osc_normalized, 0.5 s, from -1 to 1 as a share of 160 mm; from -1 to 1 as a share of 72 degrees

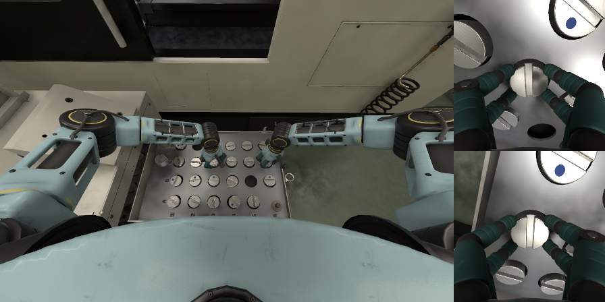R 409 -192 41, 0 0 -100, -40 92 0, 31, tips 19 -23 131, 19 25 131, -19 25 131, -19 -24 131. L 411 62 40, 0 0 -100, -53 85 0, 32, tips 19 24 131, 19 -25 131, -19 -25 131, -19 24 131. Base. Head 0 62. Camera 118 -1 698, 47 0 -88, 0 -100 0

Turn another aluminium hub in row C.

[0.000, 0.005, 0.023, 0.004, -0.004, 0.277, 0.71, 0.000, 0.000, 0.000, 0.000, 0.000, 0.000, 0.000, 0.000, 0.000, 0.000, 0.000, 0.000, 0.005, -0.004, 0.023, 0.000, 0.002, -0.429, 0.69, 0.000, 0.000, 0.000, 0.000, 0.000, 0.000, 0.000, 0.000, 0.000, 0.000, 0.000, 0.000, 0.000, 0.000, 0.000, 0.000, 0.000]
